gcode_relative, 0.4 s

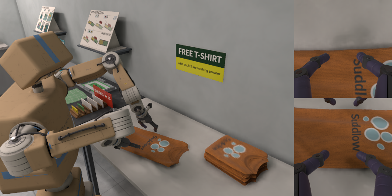R 367 113 850, 51 54 -66, 73 -69 0, 52, tips 0 -35 146, 0 34 147. L 482 233 852, 33 34 -88, 73 -69 0, 52, tips 0 35 146, 0 -34 146. Base. Camera 322 -848 1579, 12 89 -44, 99 -16 -5

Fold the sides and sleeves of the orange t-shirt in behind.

T1 G91 G1 X-1.3 Y-0.9 Z-18.1
T2 G91 G1 X-0.4 Y0.2 Z-17.7 A0.0 B0.0 C0.0 S52.2
